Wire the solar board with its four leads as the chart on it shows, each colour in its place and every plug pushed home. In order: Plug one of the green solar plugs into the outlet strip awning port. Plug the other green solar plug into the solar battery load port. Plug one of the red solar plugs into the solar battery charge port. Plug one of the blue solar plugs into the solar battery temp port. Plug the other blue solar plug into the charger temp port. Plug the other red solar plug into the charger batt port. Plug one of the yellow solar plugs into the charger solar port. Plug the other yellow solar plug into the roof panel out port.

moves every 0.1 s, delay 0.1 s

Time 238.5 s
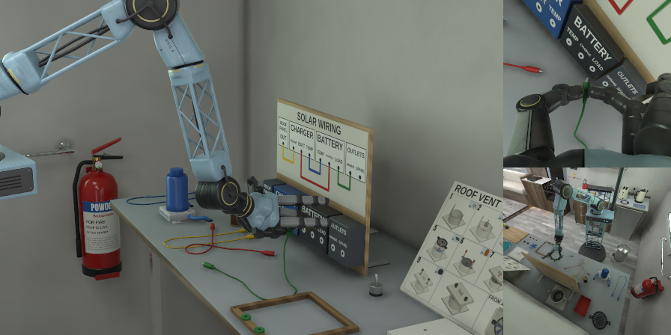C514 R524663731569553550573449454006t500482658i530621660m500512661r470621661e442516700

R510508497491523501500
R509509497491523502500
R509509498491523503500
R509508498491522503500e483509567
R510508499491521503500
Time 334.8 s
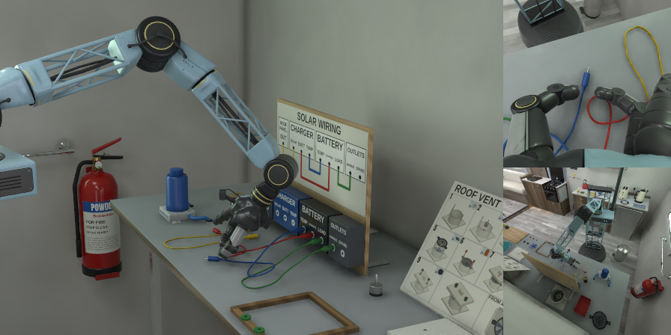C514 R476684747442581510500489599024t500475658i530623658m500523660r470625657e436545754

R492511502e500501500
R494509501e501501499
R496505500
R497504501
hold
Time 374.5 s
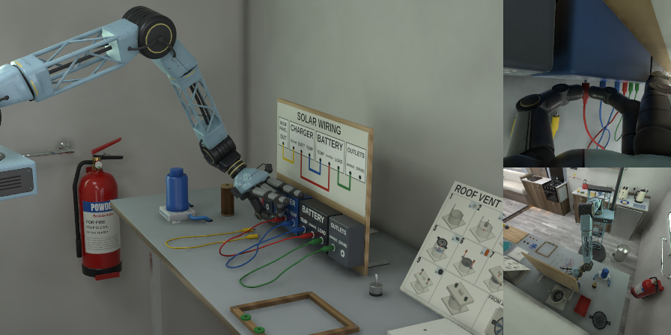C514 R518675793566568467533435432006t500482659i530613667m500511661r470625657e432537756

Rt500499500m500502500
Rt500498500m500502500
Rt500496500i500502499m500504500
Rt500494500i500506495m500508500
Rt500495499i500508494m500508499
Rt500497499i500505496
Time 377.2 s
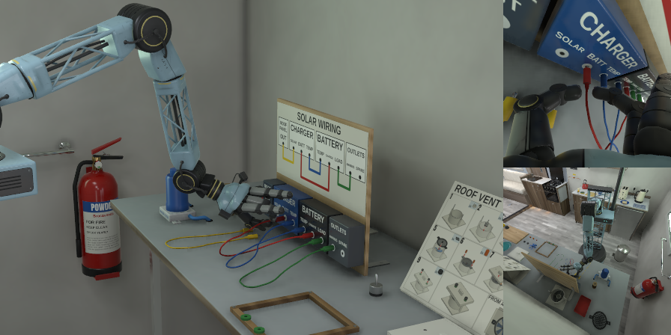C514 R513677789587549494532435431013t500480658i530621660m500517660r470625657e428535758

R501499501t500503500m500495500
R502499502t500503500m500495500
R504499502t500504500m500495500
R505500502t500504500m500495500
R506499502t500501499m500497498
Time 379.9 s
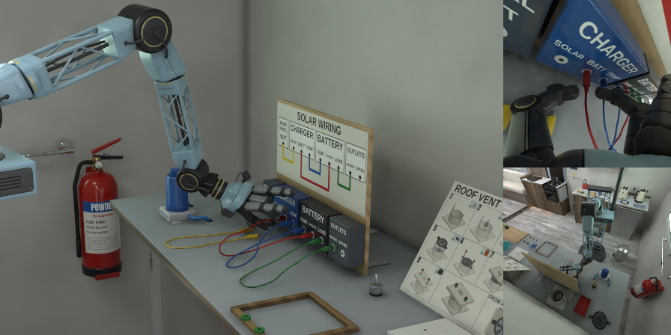C514 R514675791587549495532436431026t500475658i530625657m500523660r470625657e427532759

R465481508505506503500m500501500
R463484511511513506500
R463489514516519510500
R466494515519522511500
R468499516521522511500
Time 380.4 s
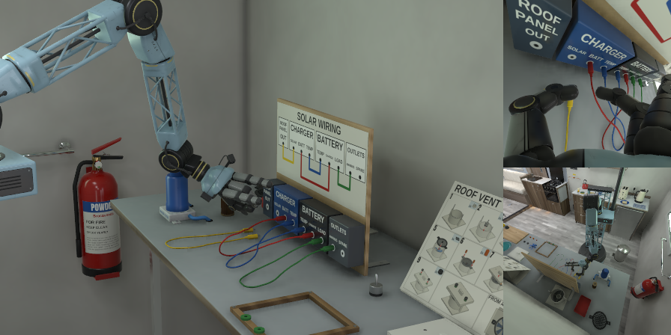C514 R496667796579559488523453415028t500473658i530625657m500525660r470625657e422521757

R472507517520522510500
R477512516519520509500
R485520513515516507500
R493523508510511505500
R500521503505506503500
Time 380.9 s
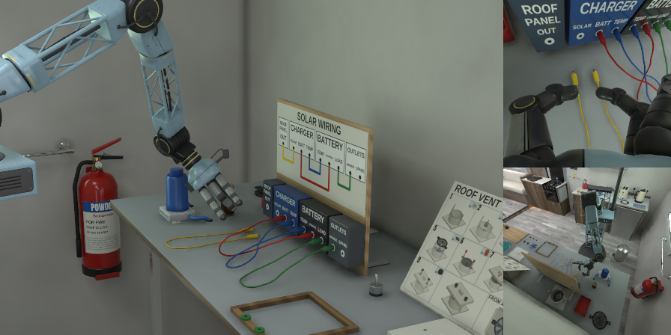C514 R484673803565574485496483401028t500473658i530625657m500525660r470625657e425523755

R503515501
R503509500
R502506499
hold
hold
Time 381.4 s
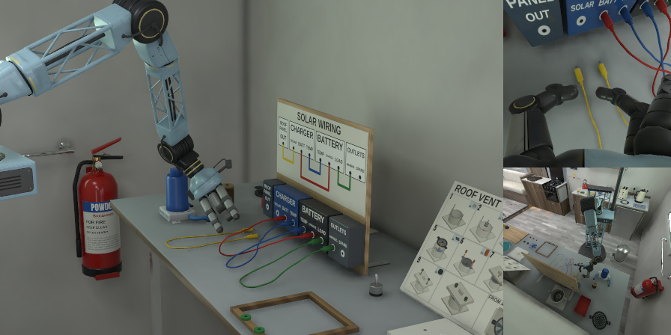C514 R485679803563576485493486401028t500473658i530625657m500525660r470625657e427527756

R500500500
hold
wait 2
R504502501
R508506502
R512509502
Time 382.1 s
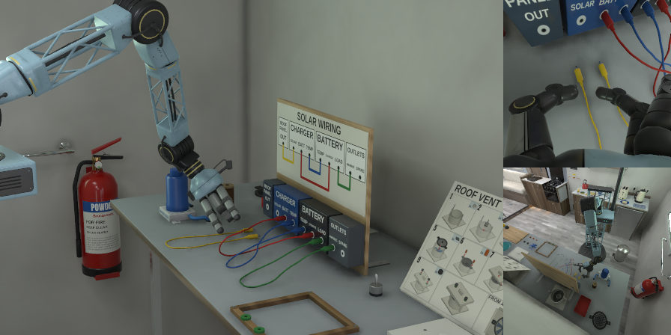C514 R486680804563576485493486401028t500473658i530625657m500525660r470625657e427529756

R514511503
R514512503
R512513503
R509512503
R506508502
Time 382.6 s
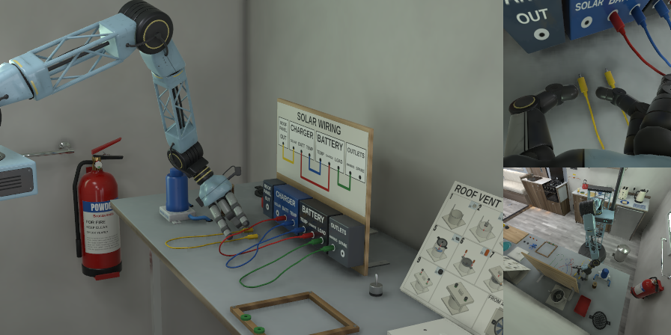C514 R493686805563576484493486401028t500473658i530625657m500525660r470625657e430536757

R504506501
R502504501
R501502501
hold
hold
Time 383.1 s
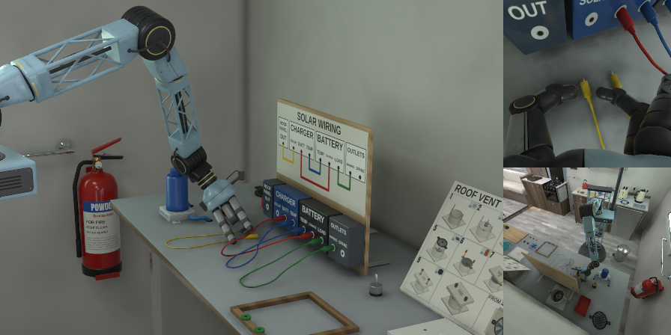C514 R494689806563576485493486401028t500473658i530625657m500525660r470625657e431538757

Rt500502500m500498500
Rt500505500m500495500
hold
Rt500504500m500495500
Rt500503500m500495500
Rt500503500m500495500
Rt500503500m500495500
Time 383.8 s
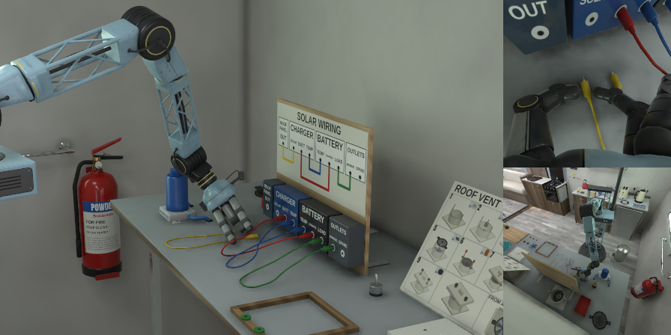C514 R494689806563576485493486401016t500478658i530625657m500518660r470625657e431538757

Rt500504500m500495500
Rt500504500m500495500
Rt500504500m500498500
Rt500502499i500498501m500496498r500499501
Rt500504497i500494505m500492496r500495504
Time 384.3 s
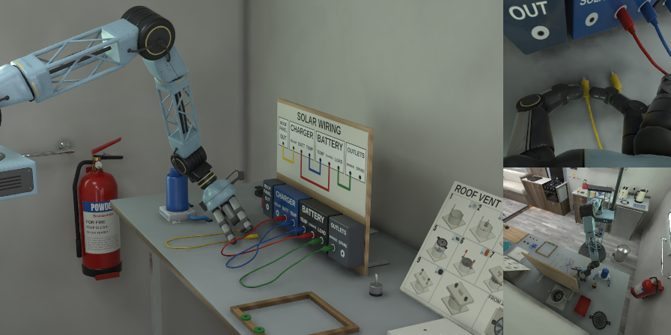C514 R494688806563576485493486401007t500482659i530625657m500513660r470625657e431538757

Rt500504497i500493506r500492507
Ri500492506r500492506
Ri500492506r500492506
Ri500492506r500492506
Ri500492505r500492505
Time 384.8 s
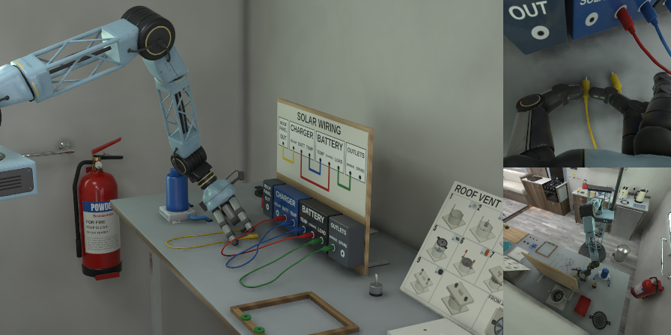C514 R494689806563576485493486401006t500482658i530614665m500512660r470615665e431538757

Rt500505497i500492505m500491496r500492505
Rt500507496i500492505m500489494r500492505
Rt500508496i500492505m500488493r500492505
Rt500509495i500492505m500486492r500492505
Ri500493504m500485491r500492505
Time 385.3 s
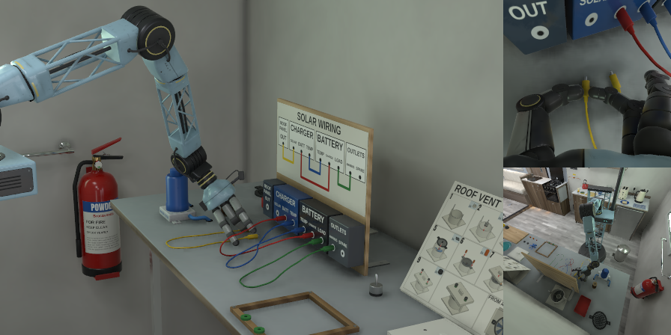C514 R494688806563576484493485401006t500482658i530603673m500512660r470611667e431538757

Rr500492505
Rr500492505
R501501500502500499500t500510494r500492505
hold
hold
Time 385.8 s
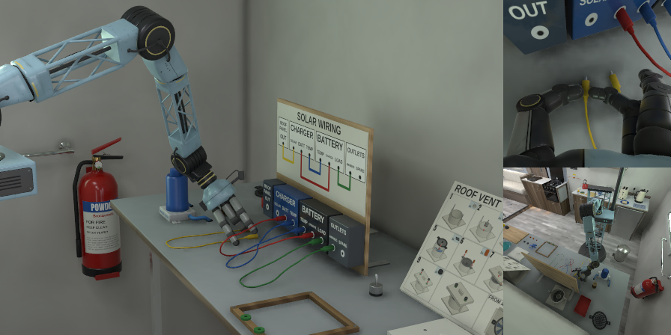C514 R494688806563576484493485401006t500482658i530597676m500512660r470610668e431538758

Ri500506496r500507495
Ri500509495r500509494
Ri500509495
Ri500509495r500508493
Ri500509494
Ri500509494
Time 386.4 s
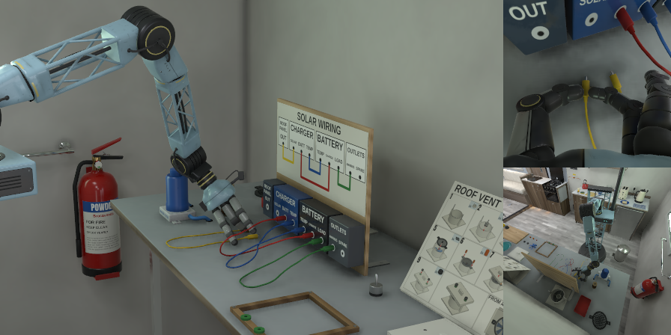C514 R494688806563576485493486401006t500482658i530608670m500512660r470620662e431538757

Ri500509494r500503497
Ri500508494r500504497
hold
hold
hold
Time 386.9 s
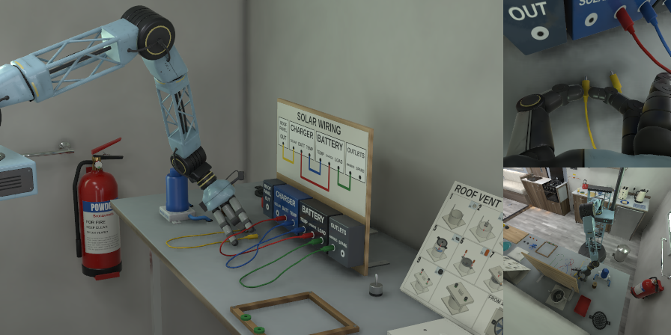C514 R494688806564576485493487401006t500482658i530617663m500512660r470620662e431538757

hold
R496492504
R493481507
R491460510
R492444508
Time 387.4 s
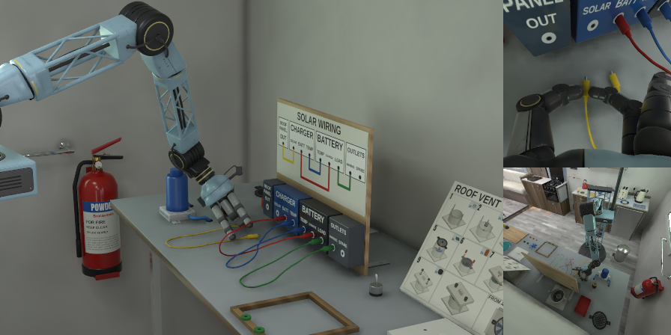C514 R492681808564576485493487401006t500482658i530616664m500512660r470621661e428532757

R495427504499498498500
R497419500499497494500
R501414495498495490500
R504414490498492486500
R508415485497490482500
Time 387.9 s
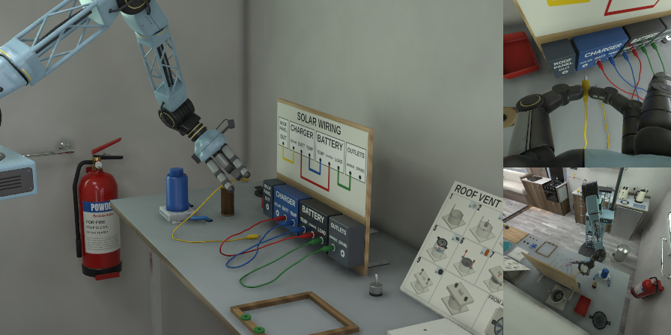C514 R491640808574566490499486401006t500482658i530616664m500512660r470621661e415502748

R510415482498488479500
R512415481499488477500e467456472
R512416480500487477500e470460468
R512416479500487477500e471464467
R510416482501487478500e471466466
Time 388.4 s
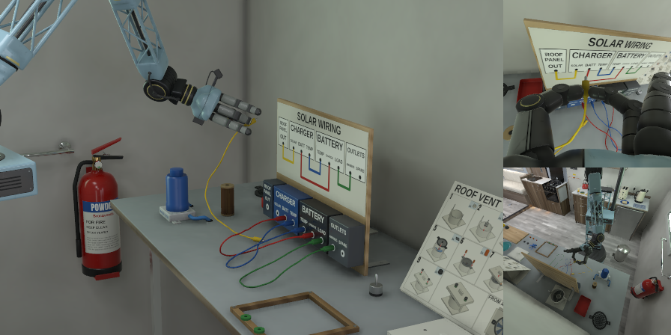C514 R497596799594534509516482403006t500482658i530616664m500512660r470621661e398480732

R508415486502489481500
R506415490502491484500
R503416494501494489500
R499422498501496493500
R494434502501498496500
